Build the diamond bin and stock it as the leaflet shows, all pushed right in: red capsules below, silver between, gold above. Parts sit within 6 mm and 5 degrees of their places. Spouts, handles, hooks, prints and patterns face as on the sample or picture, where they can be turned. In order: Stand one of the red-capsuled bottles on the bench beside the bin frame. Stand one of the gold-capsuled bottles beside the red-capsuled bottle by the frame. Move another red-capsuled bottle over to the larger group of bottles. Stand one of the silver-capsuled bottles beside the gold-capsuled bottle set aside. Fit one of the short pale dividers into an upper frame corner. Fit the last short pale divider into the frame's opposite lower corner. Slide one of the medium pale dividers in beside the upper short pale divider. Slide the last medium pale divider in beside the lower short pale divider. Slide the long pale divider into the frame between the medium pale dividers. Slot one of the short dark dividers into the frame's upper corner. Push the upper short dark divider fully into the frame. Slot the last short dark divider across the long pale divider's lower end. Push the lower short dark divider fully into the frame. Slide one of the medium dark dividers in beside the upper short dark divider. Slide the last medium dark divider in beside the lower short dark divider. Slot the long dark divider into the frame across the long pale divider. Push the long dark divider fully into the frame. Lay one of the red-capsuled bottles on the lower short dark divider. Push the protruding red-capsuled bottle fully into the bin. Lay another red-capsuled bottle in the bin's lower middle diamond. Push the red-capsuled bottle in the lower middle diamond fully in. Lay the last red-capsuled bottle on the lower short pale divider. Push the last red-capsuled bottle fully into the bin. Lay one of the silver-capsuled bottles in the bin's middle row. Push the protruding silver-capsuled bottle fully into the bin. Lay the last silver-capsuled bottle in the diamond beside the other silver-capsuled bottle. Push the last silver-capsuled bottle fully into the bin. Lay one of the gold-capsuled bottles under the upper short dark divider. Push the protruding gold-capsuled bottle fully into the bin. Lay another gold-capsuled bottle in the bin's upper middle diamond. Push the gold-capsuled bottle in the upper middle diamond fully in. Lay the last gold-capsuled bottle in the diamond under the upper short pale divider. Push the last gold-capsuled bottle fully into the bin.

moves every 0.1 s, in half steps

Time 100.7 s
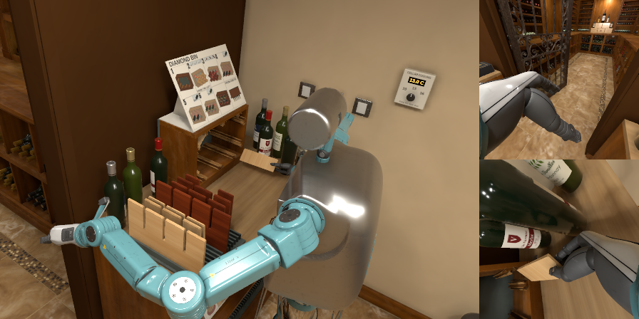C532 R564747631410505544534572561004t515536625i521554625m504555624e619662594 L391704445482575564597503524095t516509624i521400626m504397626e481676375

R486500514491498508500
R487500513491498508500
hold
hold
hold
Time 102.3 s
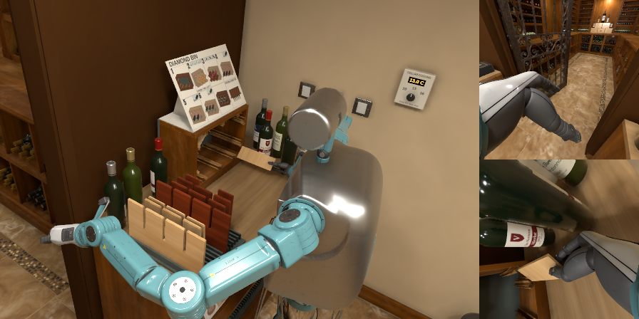C532 R561747633410498544529572563004t515536625i521554625m504555624e618665594 L391704445482575564597503524095t516509624i521400626m504397626e481676375

R500500500
hold
hold
R499500501
R496500504500502500500
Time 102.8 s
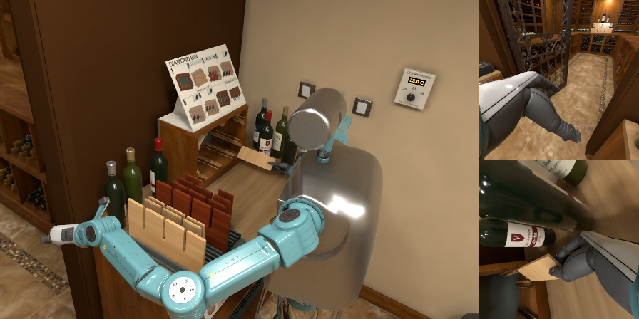C532 R561747634410498544529572563004t515536625i521554625m504555624e618666594 L391704445482575564597503524095t516509624i521400626m504397626e481676375

R491498506
R491498506500502500500t503522491i499486494m500496499
R491500506
R490500507
R490500507
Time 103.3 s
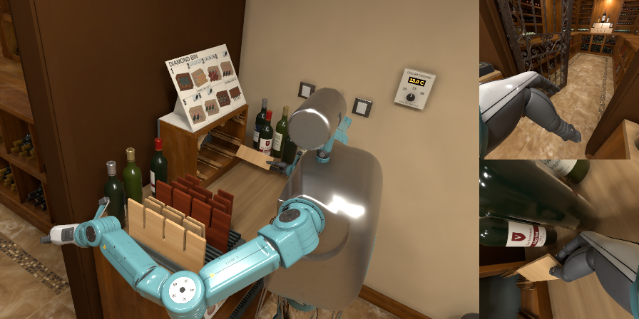C532 R559747635411498545530572563004t515537624i521555625m504556625e617666594 L391704445482575564597503524095t516509624i521400626m504397626e481676375

R491500506
hold
hold
hold
R481500510
